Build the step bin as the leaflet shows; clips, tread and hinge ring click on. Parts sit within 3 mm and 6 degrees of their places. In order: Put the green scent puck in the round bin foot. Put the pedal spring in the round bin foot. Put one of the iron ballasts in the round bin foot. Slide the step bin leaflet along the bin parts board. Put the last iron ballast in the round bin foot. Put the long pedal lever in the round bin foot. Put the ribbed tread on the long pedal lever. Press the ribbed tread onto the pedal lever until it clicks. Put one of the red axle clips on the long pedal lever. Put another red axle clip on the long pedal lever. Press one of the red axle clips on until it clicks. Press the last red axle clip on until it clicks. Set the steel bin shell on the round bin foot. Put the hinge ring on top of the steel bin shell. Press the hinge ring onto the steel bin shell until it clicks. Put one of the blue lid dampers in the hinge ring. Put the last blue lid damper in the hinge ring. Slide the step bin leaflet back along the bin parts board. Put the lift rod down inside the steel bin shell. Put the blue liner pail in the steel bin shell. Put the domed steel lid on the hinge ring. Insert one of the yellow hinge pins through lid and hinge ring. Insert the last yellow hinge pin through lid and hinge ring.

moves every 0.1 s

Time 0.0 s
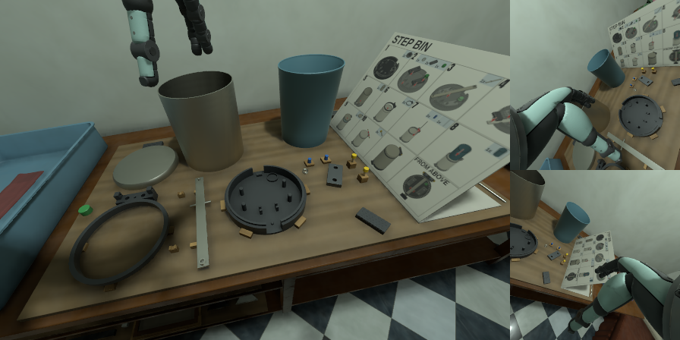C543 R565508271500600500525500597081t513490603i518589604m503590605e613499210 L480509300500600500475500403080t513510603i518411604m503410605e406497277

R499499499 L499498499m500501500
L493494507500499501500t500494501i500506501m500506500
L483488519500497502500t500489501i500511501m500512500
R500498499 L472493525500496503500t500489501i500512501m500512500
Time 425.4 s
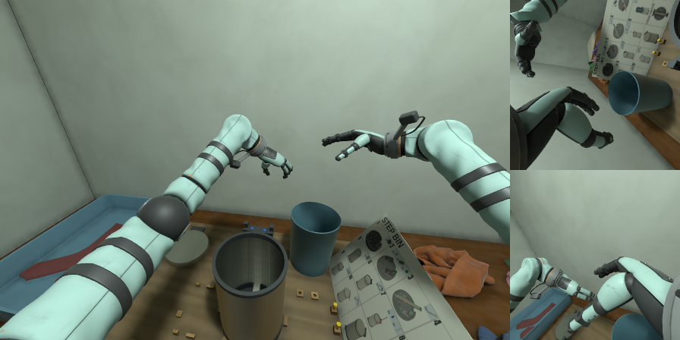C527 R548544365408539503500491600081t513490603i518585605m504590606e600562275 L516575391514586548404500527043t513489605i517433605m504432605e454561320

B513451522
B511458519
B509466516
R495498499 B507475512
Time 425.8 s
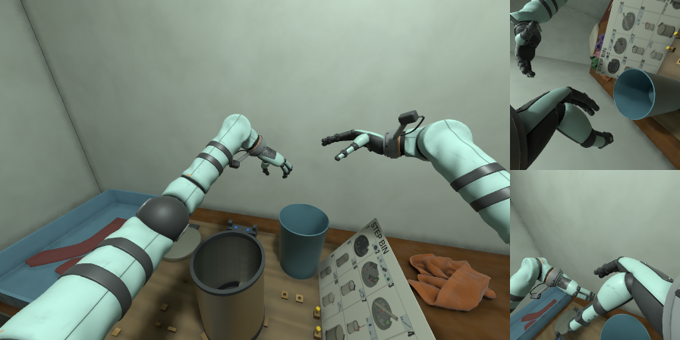C527 R547544365408539503500491600081t513490603i518585605m504590606e599562275 L515574391514586548404500527043t513489605i517433605m504432605e453561320

B504485507
B502494502
hold
hold
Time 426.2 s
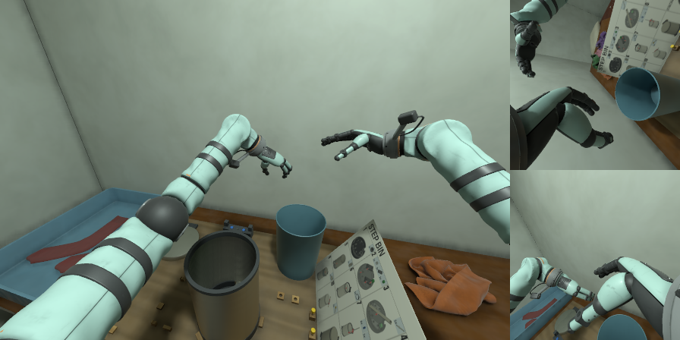C527 R547543365408539503500491600081t513490603i518585605m504590606e599562275 L516574391514586548404500527043t513489605i517433605m504432605e454562320

hold
hold
hold
hold
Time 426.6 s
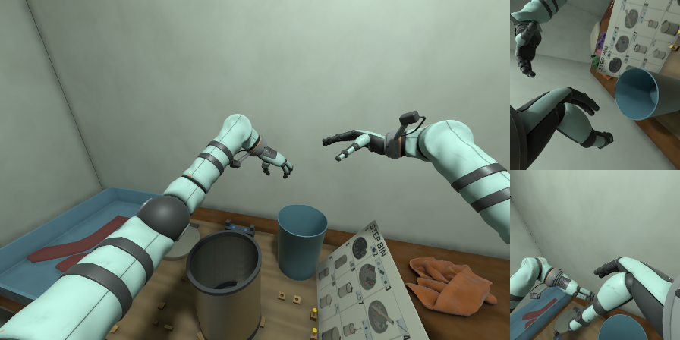C527 R548544365408539503500491600081t513490603i518585605m504590606e600562275 L516574391514586548404500528043t513489605i517433605m504432605e455561320

hold
hold
R498500498501500499500t500502501i500501500m500499500 L498501498
R498507498503497495500t500507501i500496500m500494500 L498516498
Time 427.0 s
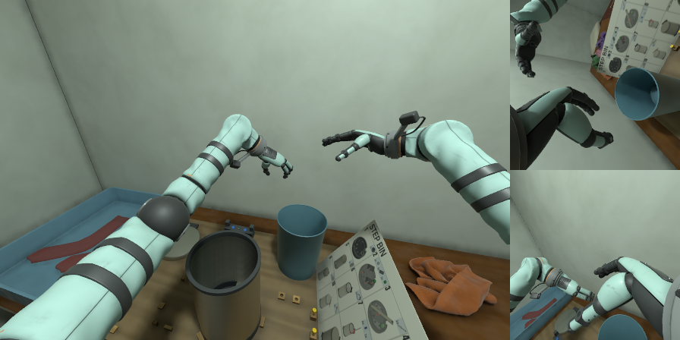C527 R548544365408539503500491600081t513490603i518585605m504590606e600562275 L516574391514586548404500527043t513489605i517433605m504432605e455562320

R499515499506494491500t500513501i500490500m500488500 L499532498
R499521500508493489500t499512501i500490500 L498542499
R499523500509492487500t499512500i500490500m500489500 L498546499
R498523499510492486500t500510500i500491500m500489500 L498545498
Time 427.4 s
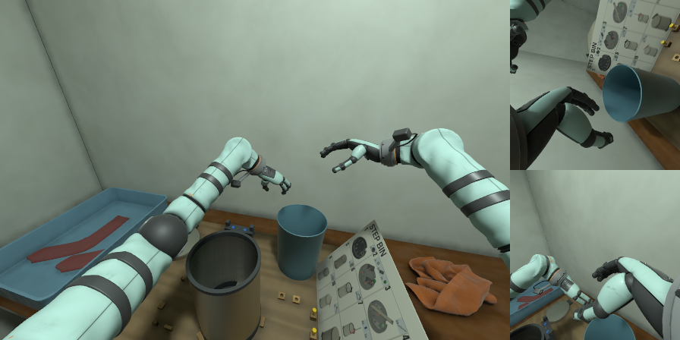C527 R548552366414551500489482598063t513502605i518576606m504579606e598565276 L516590391514586548404500527043t513489605i517433605m504432605e453573318

R498523498510492487500t500501500i500499500m500500499 L498540498
R498523497510492487500t500506500i500496500m500498500 L498531498
R498523498509492486500t500503500m500496500 L499521498
R498524498509492486500t500502500i500499500m500497500 L500510498
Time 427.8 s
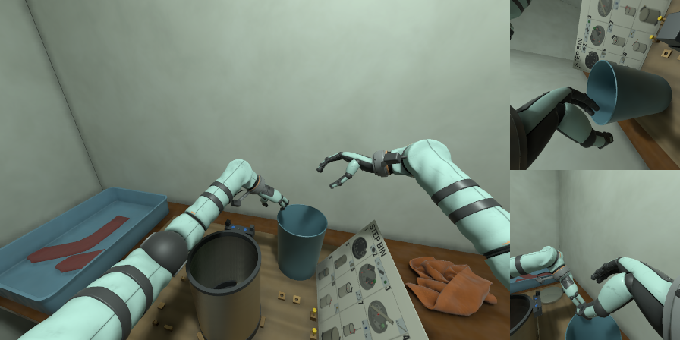C527 R548564365427568499472471592051t513509605i518570606m504574605e596568277 L515607391514586548404500527043t513489605i517433605m504432605e453581316

R498523498509492487500t500506499i500497499m500496499
R498522499509492487500t500499500i500500499m499500500
R499522499510492487500t500503500i500497500m500498500
R499522499510493487500t500498500i500501500m500498500
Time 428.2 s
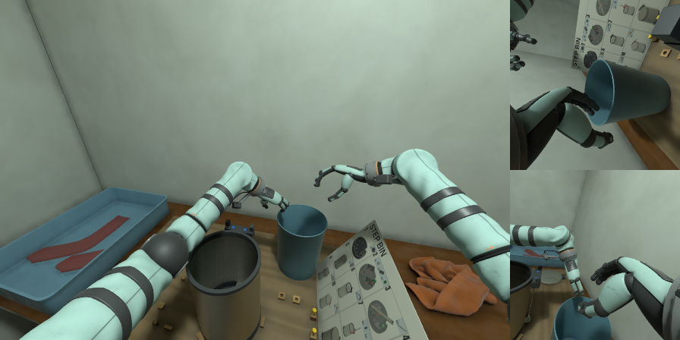C527 R548577366444583502453466581045t513512605i518567605m503570605e594571278 L516609391514586548404500527043t513489605i517433605m504432605e453581316

R500521499509493486500
R501520500509492486500t500499500i500501500
R502519501509492487500
R503517502509492487500
